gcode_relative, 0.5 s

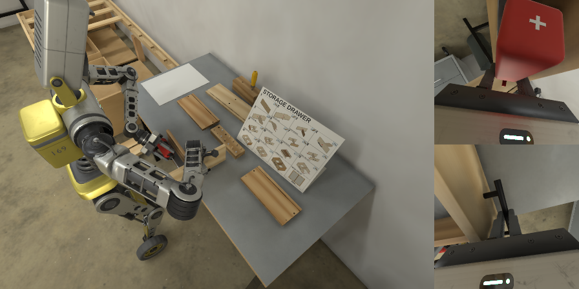R 326 -281 56, 0 0 -100, -4 -100 0, 11. L 278 -105 51, 47 -72 -51, 73 -1 68, 42. Base. Camera 91 -765 1001, 34 49 -80, 82 -58 0

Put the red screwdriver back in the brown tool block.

T1 G91 G1 X0.0 Y0.0 Z0.0 A0.0 B0.0 C0.0 S0.0
T2 G91 G1 X-0.1 Y55.2 Z63.5 A-4.8 B2.6 C-6.8 S1.2
